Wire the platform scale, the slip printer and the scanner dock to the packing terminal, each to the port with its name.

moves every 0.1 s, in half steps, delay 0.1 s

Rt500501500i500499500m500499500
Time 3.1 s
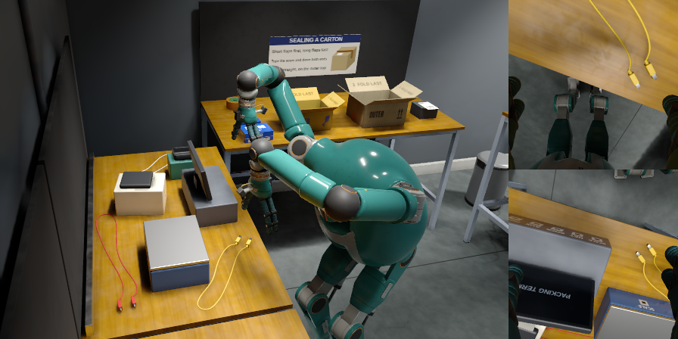C529 R502685637499600500558500419126t500425646i512574647m488574647e527645705 L515713561501600501441500581126t500575645i512426647m488426647e566664509

R500492500t500509500i500491500m500491500
R500478500t500512500i500488500m500488500
R500478500t500511500i500489500m500489500
R500490500t500508499i500490499m500490499
R500498500t500506500i500489500m500489500
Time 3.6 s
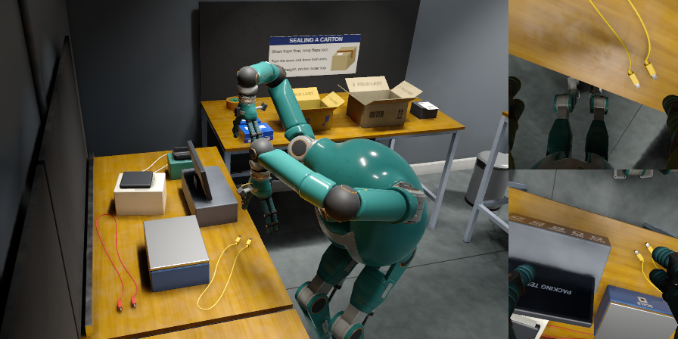C529 R502681637499600500558500419106t500438646i512561647m488561647e528644705 L515713561501600501441500581126t500575645i512426647m488426647e566664509

Rt500506500i500489500m500489500
Rt500506500i500488500m500488500
Rt500507500i500489500m500489500
R501500497497498499500t500508500i500489500m500489500
R503502492495494498500t500509500i500488500m500488500
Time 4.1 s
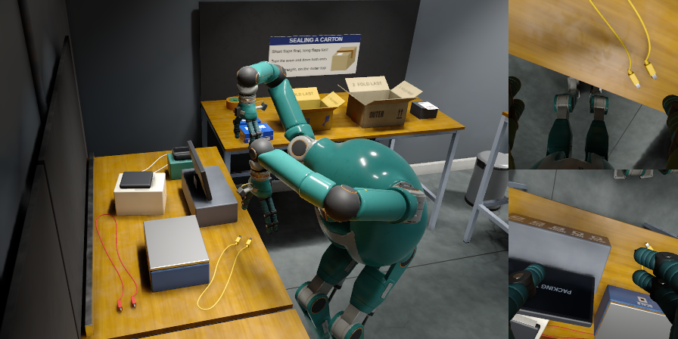C529 R502681637499600500559500419080t500447646i512544647m488544647e528644704 L515713561501600501441500581126t500575645i512426647m488426647e566664509

R506504489493492494500t500509500i500488500m500488500e498502501
R508506483491488493500t500509500i500488500m500488500e498502501
R508506479486486493500t500508500i500488500m500488500e494506502
R510506474483482490500t500511500i500487500m500487500e493508505
R513504470480478489500t500512500i500494500m500494500e491510504
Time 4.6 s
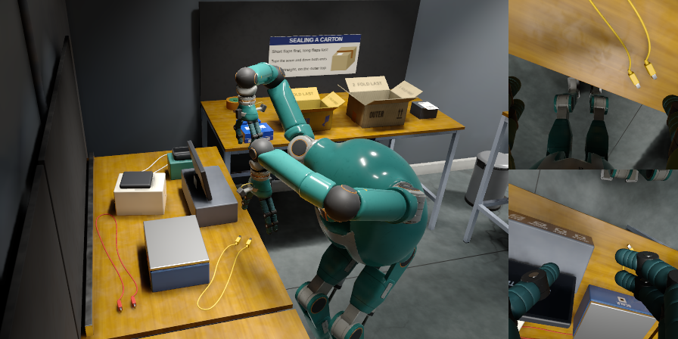C529 R505682632506599490567489426049t500460646i512526647m488526647e527645705 L515713561501600501441500581126t500575645i512426647m488426647e566664509

R515502465476476489500t500512500i500494500m500494500e489512505
R518500462473474488500t500513500e488514507
R521498458468474487500t500505499i500495499m500495499e487516506
R522494454464472487500t500518493i500484494m500484494e485518506
R522488449460472489500t500504499i500497499m500497499e483518507
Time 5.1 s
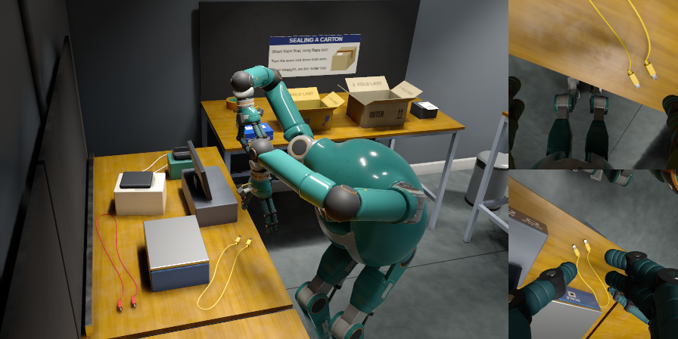C529 R510682621522592469579464451024t500477645i512517646m488517646e524648706 L515713561501600501441500581126t500575645i512426647m488426647e566664509

R521482447456472488500t500515495i500490497m500490497e483520507
R522474445452472490500t500496503i500508503m500508503e483522505
R520468446449474492500e480522504
R516462445445478493500e480522504
R509456446443482494500e479524502
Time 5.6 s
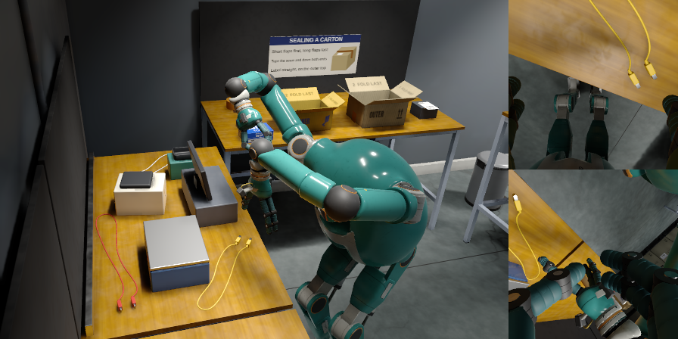C529 R516675606542569440583444494017t500483645i512516646m488516646e519654708 L515712561500600501441500581126t500575645i512426647m488426647e566664509

R503450446443486494500i500501500m500501500e477526501
R495444448441492495500e476524499
R488444451440498497500e476524499
R478446453443504498500e475526498
R468448455445512498500
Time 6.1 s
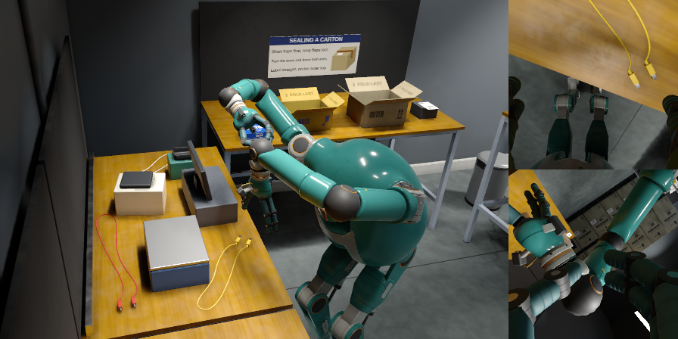C529 R515659591550526417580449532020t500481645i512518647m488518647e512661708 L515713561500600501441500581126t500575645i512426647m488426647e566663509

R455452456449518498500
R445460458454524500500
R437474460461530501500
R431488460470534502500
R426506460481538502500
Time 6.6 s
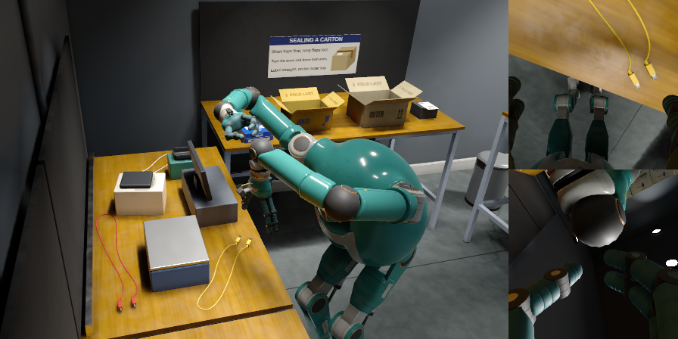C529 R500647579531487406587464533020t500481645i512518647m488518647e504668705 L515713561501600501441500581126t500575645i512426647m488426647e566664509

R426526460491540504500
R430546458502538506500e472522480
R439562459513536505500e472518475
R452574460522532510500
R462586462530526515500e472518471
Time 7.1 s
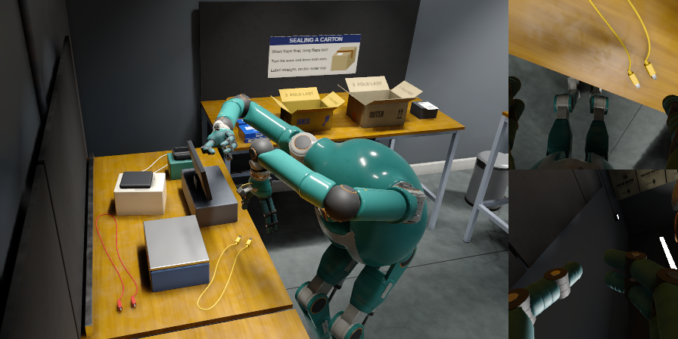C529 R481659568497488401595468501020t500481645i512518647m488518647e496675699 L515713561501600501441500581126t500575645i512426647m488426647e566663509

R477584466537520521500e473514468
R491576469542512528500e473510464
R502564473545506529500e473510462
R505544481543506514500e474506459
R505526491537514484500
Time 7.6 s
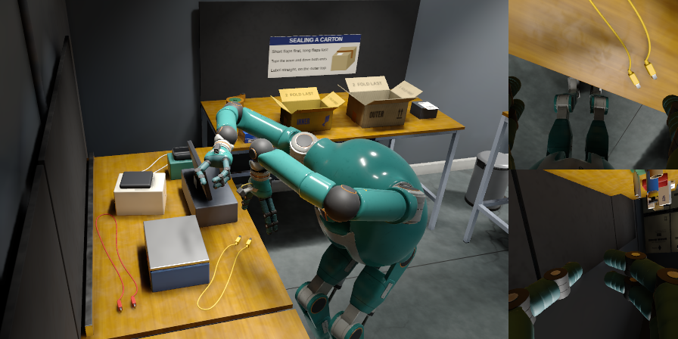C529 R476680559482522404598492480020t500481645i512518647m488518647e488679690 L515713561501600501441500581126t500575645i512426647m488426647e566664509

R506512504528526449500
R507506512518536429500e493480473
R507502517512540427500e497478484
R508502523515542428500e498476481
R507506532526540439500e496476476
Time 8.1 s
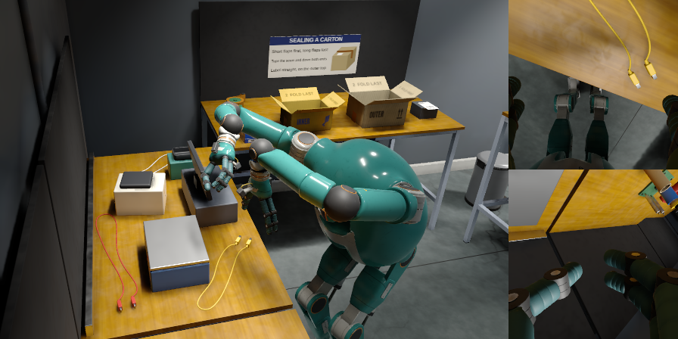C529 R478684561479552417572451451020t500481645i512518647m488518647e485676682 L515713561501600501441500581126t500575645i512426647m488426647e566664509

R503510538539522470500e496472471
R497514538548494501500e498468470
R495514535545470518500e499474472
R494510531540462522500e498484479
R493508529535460522500e500482480
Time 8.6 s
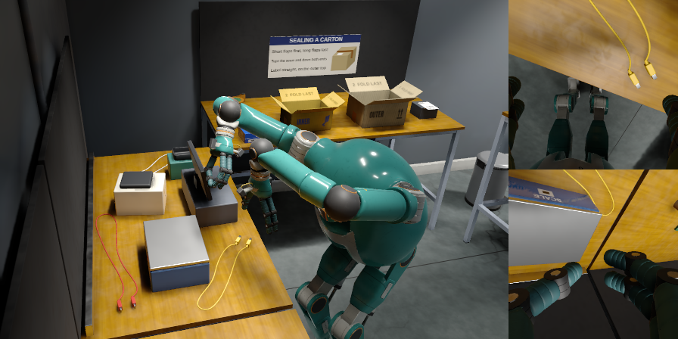C529 R479687572484580443567466434020t500481645i512518647m488518647e484668675 L515713561501600501441500581126t500575645i512426647m488426647e566663509

R496502526532458519500e501482482
R498500527530458515500e501482482
R499500529530458513500e504478483
R501496528529460512500e503482486
R503494527527460508500e502484484
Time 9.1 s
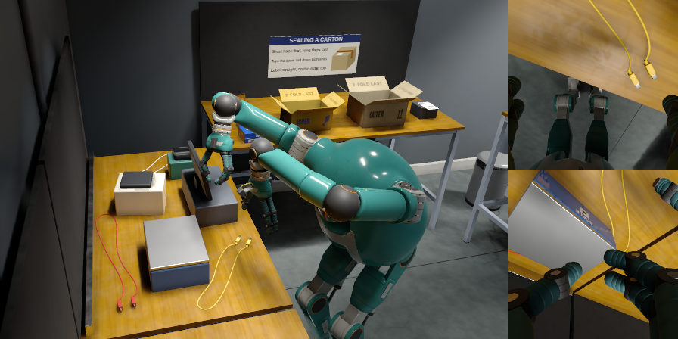C529 R478688580489592463592496460020t500481645i512518647m488518647e485663670 L515713561501600501441500581126t500575645i512426647m488426647e566663509

R504492524525460507500e503484488
R502492525522462506500e504484489
R504490524520464502500e504486489
R504488524520466500500e504486489
R503490523518468501500e504486489
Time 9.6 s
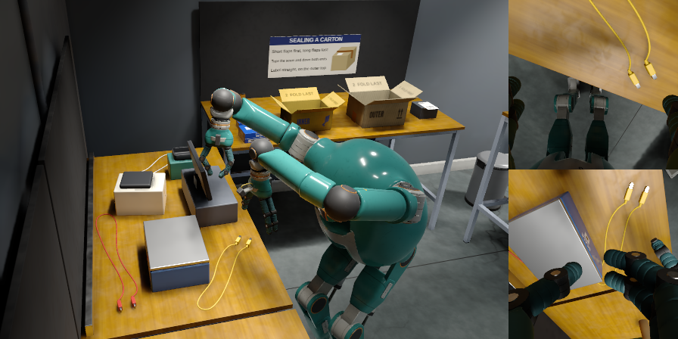C529 R479686587494598481600505496020t500481645i512518647m488518647e486659667 L515713561501600501441500581126t500575645i512426647m488426647e566664509

R504490520515470500500e505486491
R505488517514474498500e503490492
R505488517513476499500e503490492
R504490515511478500500e505488496
R502492514510480498500e503492497
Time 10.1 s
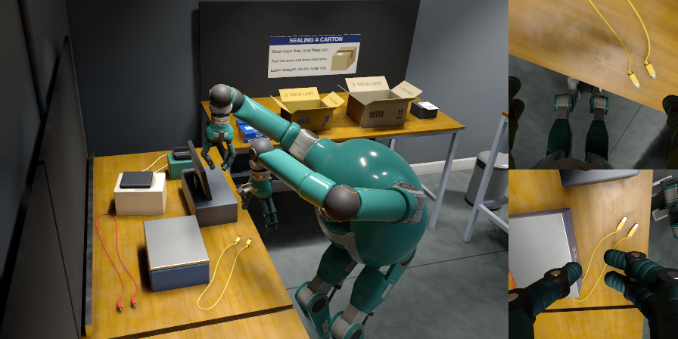C529 R481683593498600493597504524020t500481645i512518647m488518647e487656665 L515713561501600501441500581126t500575645i512426647m488426647e566663509

R503492512507482497500e502492495
R502494510506486498500e503494497
R501494508506490498500
R502494506504492498500
R502496504503494501500
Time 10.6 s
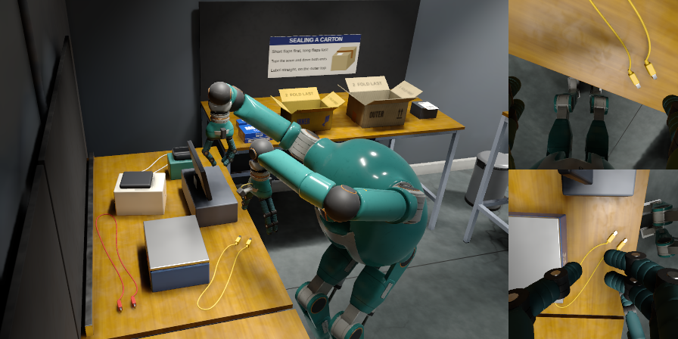C529 R481681596500600499593500537020t500481645i512518647m488518647e488654664 L515713561501600501441500581126t500575645i512426647m488426647e566664509

hold
hold
R489520485500502500500 L523494477t500497500i500503500m500503500
R477544466500506500500 L549488453t500489500i500511500m500511500
R466566447502508499500 L566482435t500488500i500512500m500512500
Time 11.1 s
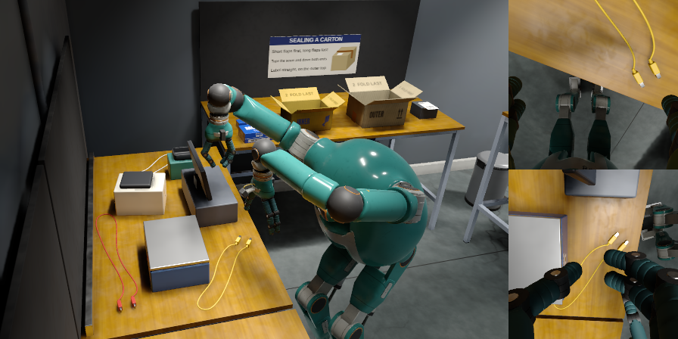C529 R480684594500600500593500538020t500481645i512518647m488518647e487654663 L518712558500600500441500581126t500573646i512428647m488428647e568663507

R460578437500510500500e485520454 L575478426t500490500i500511500m500511500
R456588432498510501500e484524448 L582476423t500493500i500511500m500511500
R454588433498510501500e484528444 L584474422t500494500i500511500m500511500
R454588433500510500500 L587474419t500494500i500511500m500511500
R457582436500510500500 L587476419t500494500i500511500m500511500
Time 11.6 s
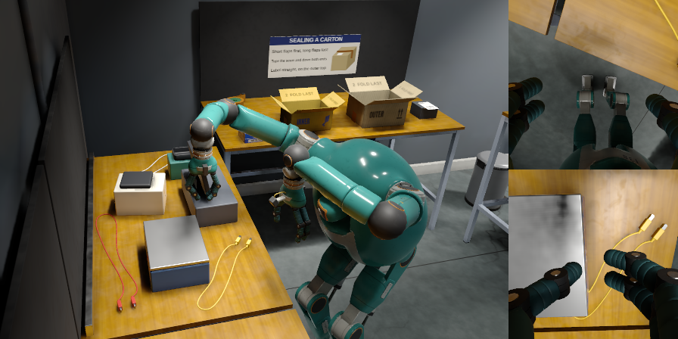C529 R468706577500600501596500529020t500481645i512518647m488518647e483661649 L541705537500600501441499581094t500558646i512447647m488447647e591662489

R465568448498508501500 L587476419t500493500i500511500m500511500e613500464
R475548463498506501500 L587476419t500492500i500511500m500511500e617502474
R488522483 L583474419t500491500i500512500m500512500e615506483
R498506494 L582476417t500491500i500512500m500512500
R500500500 L578476419t500491500i500512500m500512500
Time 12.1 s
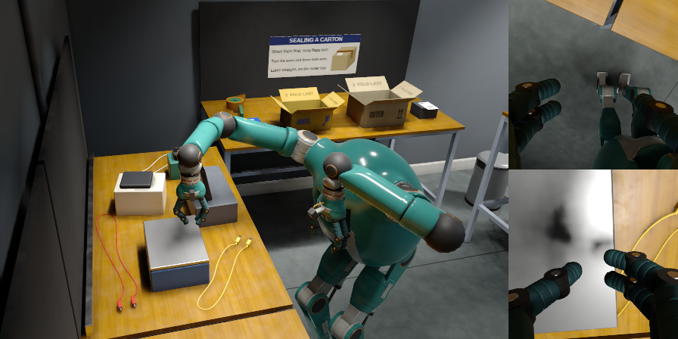C529 R461720566501600500597499523020t500481645i512518647m488518647e481669637 L565699515500600501441499581066t500547646i512464647m488464647e623663480

L576476419497500499500t500491500i500513500m500513500
L577476426t500489500i500512500m500512500
L576478435t500488500i500506500m500506500
L561484450t500487499i500504499m500504499
L546490461t500487499
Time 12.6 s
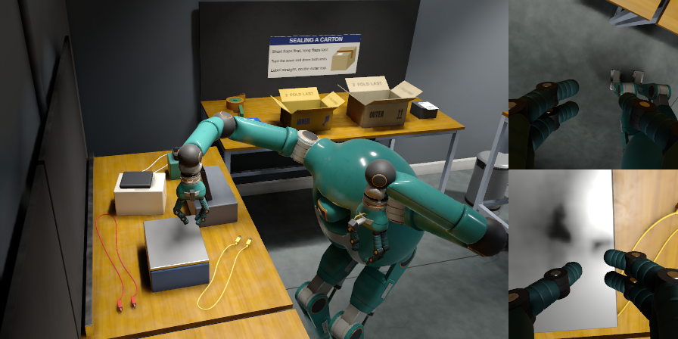C529 R461720566500600500597499523020t500481645i512518647m488518647e481669637 L586693495500600500441500581035t500531646i512479647m488479647e650667482

L540492466t500490497i500510497m500510497
L525494478t500496500i500501500m500501500
Lt500490497i500507498m500507498
L502500499t500502501i500497501m500497501
Lt500501501i500497501m500497501
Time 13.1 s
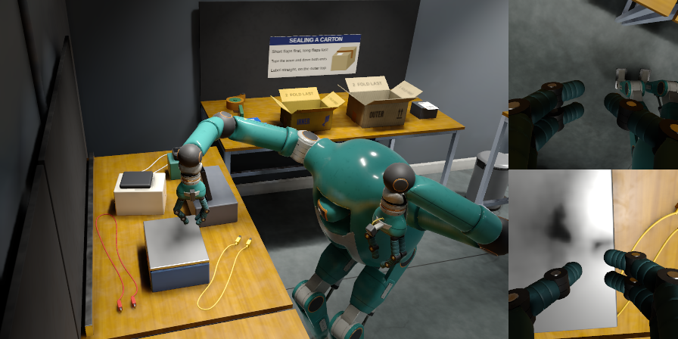C529 R461720566501600500597499523020t500481645i512518647m488518647e481669637 L593691489500600500441500581015t500517644i512485645m488485645e658668485

hold
B504498503
B514492511
B527485521
B539479529
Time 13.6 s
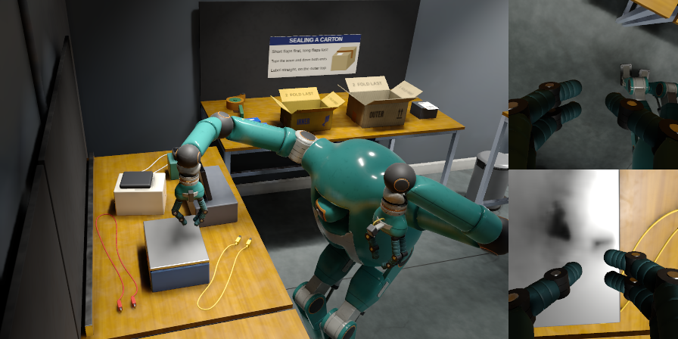C529 R459719562500600500597500526020t500481645i512518647m488518647e478669635 L593691488500600500439500580021t500520645i512481646m488481646e657668486

B547476534
B551474538
R499500498 B551474538
B548475536
B541478531
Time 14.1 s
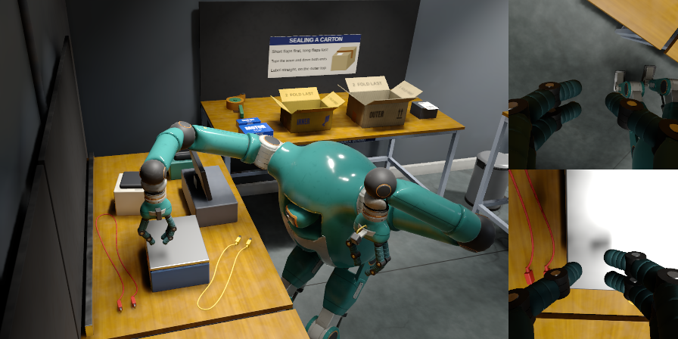C529 R437720536501600500592499539020t500481645i512518647m488518647e449669612 L580691481500600500429500571021t500520645i512481646m488481646e646668488

B532483525
B520489516
B508496506
hold
hold
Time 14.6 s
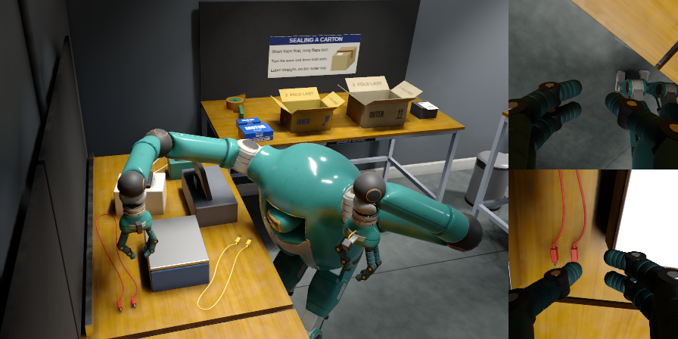C529 R428720523501600500590499544020t500481645i512518647m488518647e432669596 L574691477500600500425500566021t500520645i512481646m488481646e639668488

hold
hold
hold
hold
hold
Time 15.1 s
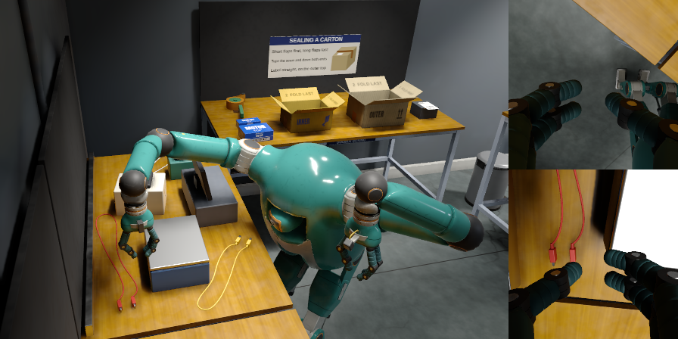C529 R429720523500600500590499544020t500481645i512518647m488518647e433669597 L575691478500600500425500566021t500520645i512481646m488481646e639668488

R494520485500502500500
R488544468500504500500
R485566454500506500500
R483576451498506501500
R486570462499506503500
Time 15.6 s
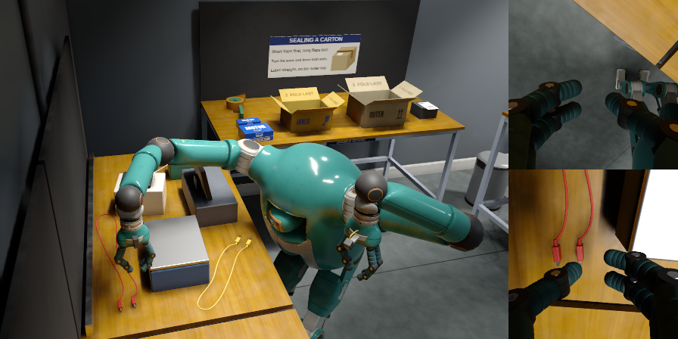C529 R426731516501600500591499541020t500481645i512518647m488518647e434674591 L575691478500600500425500566021t500520645i512481646m488481646e639668488

R491550480
R496526491e504508489
hold
hold
hold
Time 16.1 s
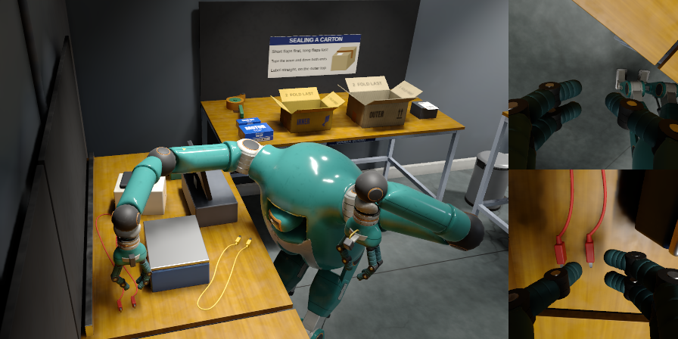C529 R424740511500600500592500539020t500481645i512518647m488518647e436679585 L575691478500600500425500566021t500520645i512481646m488481646e639668488

R496510500501500493500t500504500i500496500m500496500
R493520499500500485500t500502499i500498499m500498499
R488530498501502478500t500506498i500495499m500495499
R486532497502502475500t500501500i500499500m500499500
R487536495502500475500t500505499i500496499m500496499
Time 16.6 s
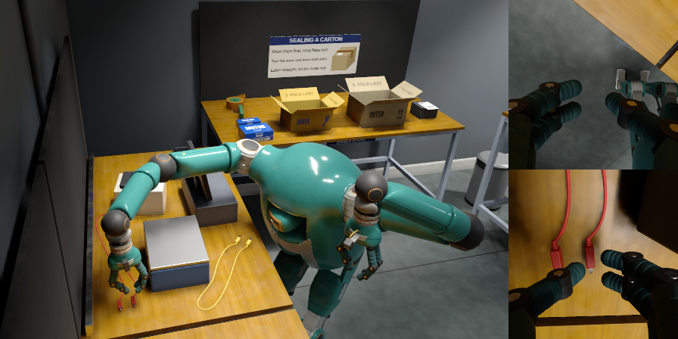C529 R422745511512599501592488538012t500485644i512514646m488514646e436684583 L575691478500600500425500566021t500520645i512481646m488481646e639668488

R488534497501500478500t500500502i500500501m500500501
R493530499502500484500t500502500i500498500m500498500
R496524500501500493500t500498501i500501501m500501501
R498516501
R500510500
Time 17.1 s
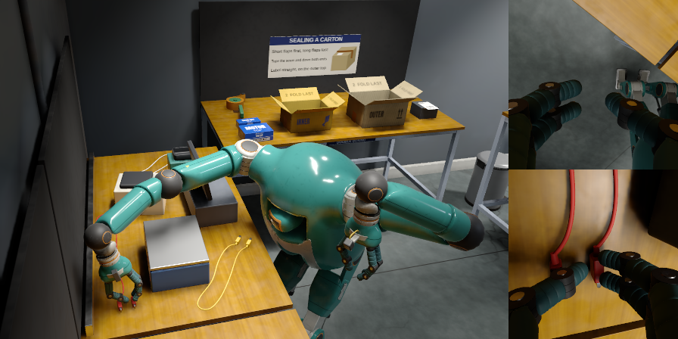C529 R420752511527596502589474538010t500486645i512513646m488513646e442693574 L575691478500600500425500566021t500520645i512481646m488481646e639668488

R504510500502500504500
R508510503505498507500t500498500i500503501m500503501
R510512502506498508500i500504501
R510512502507498512500m500503501
R511510504505498517500
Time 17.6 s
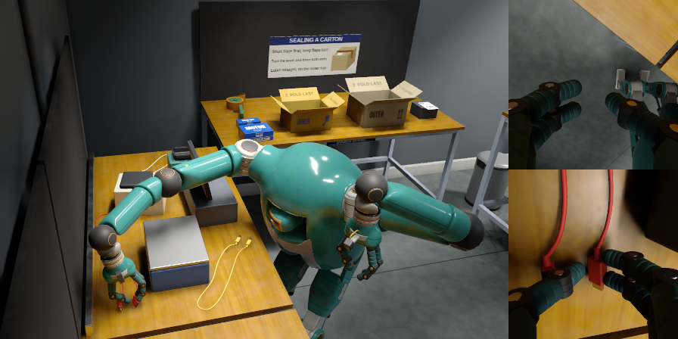C529 R423753511523597506589476539016t500484645i512517647m488517647e441693575 L575691478500600500425500566021t500520645i512481646m488481646e639668489

R511510504503498523500m500499500
R511508506501498523500e484476524
R511508506500498520500i500499499m500498499
R506510504499500513500
R503510501i500499500
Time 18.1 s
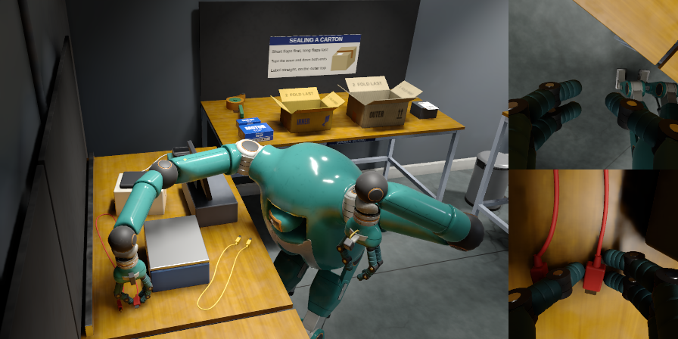C529 R425755512505600507591493540016t500483645i512517647m488517647e438688580 L575691478500600500425500566021t500520645i512481646m488481646e639668488

R501510502501500502500m500499499
Rt500505499i500496499m500495499
Rt500509497i500492497m500491497
Rt500511496i500491497m500490497
Rt500511496i500492497m500490497
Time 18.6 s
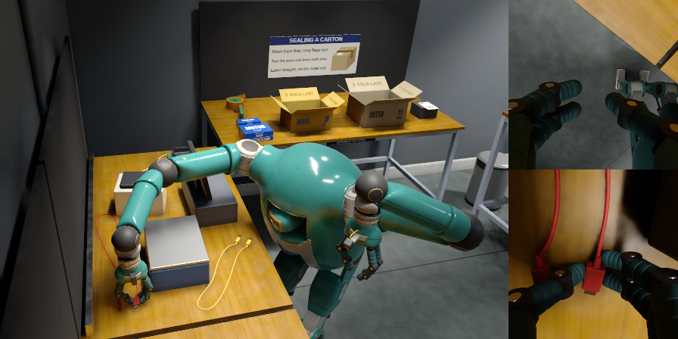C529 R425755512502600507592496540012t500485644i512513646m488515646e437687581 L575691478500600500425500566021t500520645i512481646m488481646e639668488

hold
hold
R501482502502504499500
R501454502503508501500
R500416500501512502500
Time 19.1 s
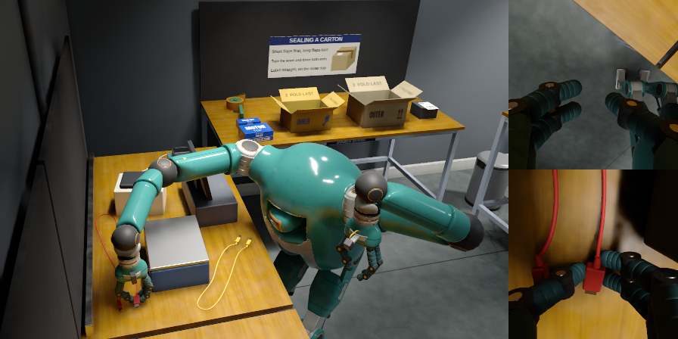C529 R425752512502600507592495538011t500486644i512513646m488515646e437687581 L575691478500600500425500566021t500520645i512481646m488481646e639668488

R503396501503516501500e511446495
R515388504503522503500e514436498
R535396511506530504500
R567422524508542503500
R594456536510550502500
